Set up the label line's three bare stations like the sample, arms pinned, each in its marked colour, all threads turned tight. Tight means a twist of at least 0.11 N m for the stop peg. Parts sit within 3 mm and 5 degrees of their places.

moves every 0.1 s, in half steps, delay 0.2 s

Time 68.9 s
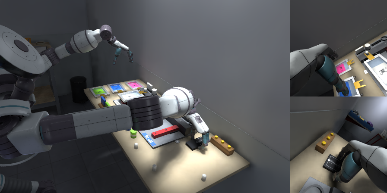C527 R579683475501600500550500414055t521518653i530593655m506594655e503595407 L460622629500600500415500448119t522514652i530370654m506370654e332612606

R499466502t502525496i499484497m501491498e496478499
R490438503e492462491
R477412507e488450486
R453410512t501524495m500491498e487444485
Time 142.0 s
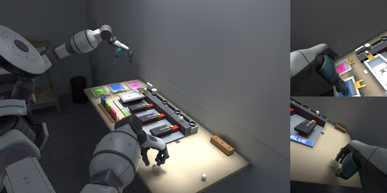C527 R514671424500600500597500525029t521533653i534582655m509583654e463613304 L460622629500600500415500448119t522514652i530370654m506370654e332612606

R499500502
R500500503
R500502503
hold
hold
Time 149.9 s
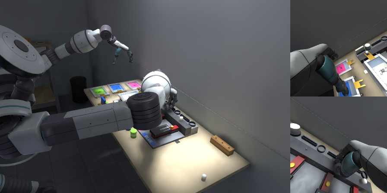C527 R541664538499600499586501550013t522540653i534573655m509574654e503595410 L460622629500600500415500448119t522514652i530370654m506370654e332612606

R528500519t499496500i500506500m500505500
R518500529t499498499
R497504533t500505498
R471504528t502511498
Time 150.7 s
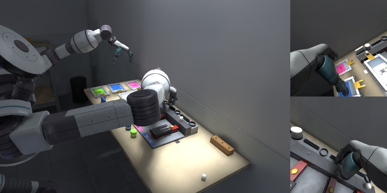C527 R539664545499600499586501550025t521535652i534580655m509580654e502595417 L460622629500600500415500448119t522514652i530370654m506370654e333612606

R529502432t500498501
R548504444m498489497
R555504467i498496499m499491497
R546504505499502502500i497491498m500498500
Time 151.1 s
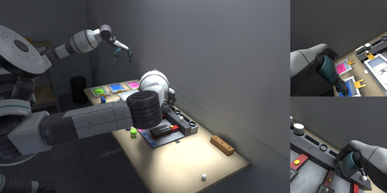C527 R538663536500600500586500551028t521536653i536584656m509586656e503593407 L460622629500600500415500448119t522514652i530370654m506370654e332612606

R527502543i499497500m500501501
R496502565i499500500e492496567
R472502567i500501500
R450498550
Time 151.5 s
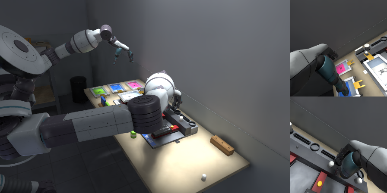C527 R547664535499600500587501550023t521536653i533579654m509579654e503596408 L461622628500600500415500448119t522514652i530370654m506370654e333612606

R439500531t514505500
R449500501t517510500
R472502464t504504500e504488455
R504500438t499501500e506490442
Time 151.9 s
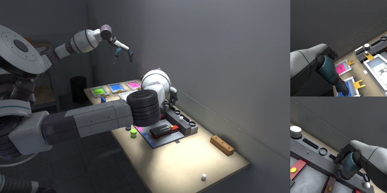C527 R539664544499600499586501550027t519533653i533580654m509580655e502594416 L460622628500600500415500448119t522514652i530370654m506370654e333611606

R529498429t497499500m500498499e507500438
R550504440m499490497e506504456
R555504467m500490497e504508485
R546504505i498491498m500498499e501510518
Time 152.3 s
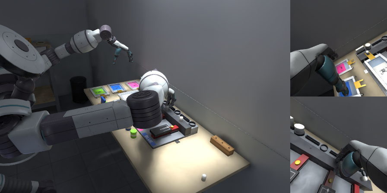C527 R538664536500600500586500551028t522536653i535583655m509587656e503593408 L460622629500600500415500448119t522514652i530370654m506370654e332612606

R527500541m500501500e498510546
R497500563i500499500e493500562
R472502567i500501501
R451498551t504501500
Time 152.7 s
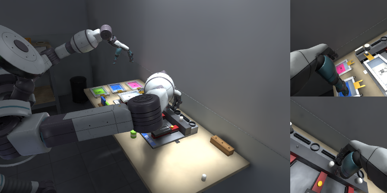C527 R547664535499600500587501550023t521536653i533579654m509579654e503595408 L461621628500600500415500448119t522514652i530370654m506370654e333611606

R439500531t514505501
R448500498t518510500
R472502464t505504500e504488455
R506500436t499500500e506490442
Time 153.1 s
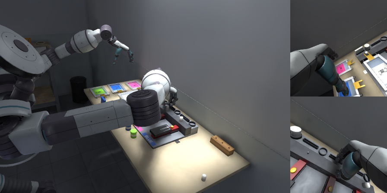C527 R539664544499600499586501550027t519533653i534580655m509580654e502594417 L460622628500600500415500448119t522514652i530370654m506370654e333611606

R528500431e506496439
R550504440m498490498
R555504467i499496499m499490498
R548504504i498491498m500497500
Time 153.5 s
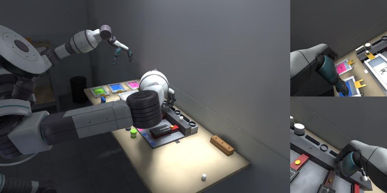C527 R538664536500600500586500551029t522536653i535584656m510588656e503593408 L460622629500600500415500448119t522514652i530370654m506370654e332612606

R528500542m500501500
R497502566i500499500e492498567
R472502567i500501500
R450498550
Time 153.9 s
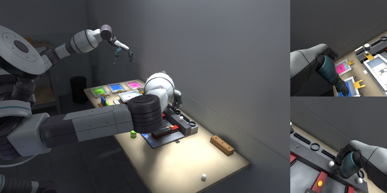C527 R547664533499600500587501550023t522536653i534580655m509579654e503595408 L461622628500600500415500448119t522514652i530370654m506370654e333612606

R440500532t515506500
R457500520t517510500
R484502508t504504500
Rt499500500
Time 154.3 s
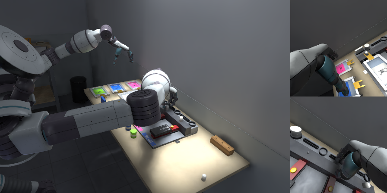C527 R540664544499600499586501550027t519533653i534580655m509580654e502594417 L460622628500600500415500448119t522514652i530370654m506370654e333612606

Rt497499500
hold
hold
hold
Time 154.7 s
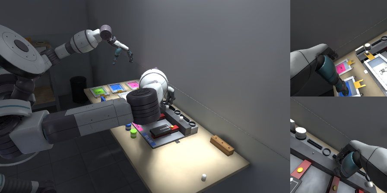C527 R538664545499600499587501550024t523536653i534580655m509580654e502594418 L460622629500600500415500448119t522514652i530370654m506370654e332612606

R497500500
hold
hold
hold
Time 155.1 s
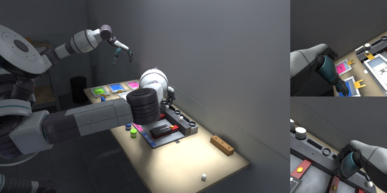C527 R537664545499600499587501550024t522536653i534580655m509580654e502594417 L460622629500600500415500448119t522514652i530370654m506370654e332612606

hold
R491500478
R487500455e506490456
R504498435e507492438
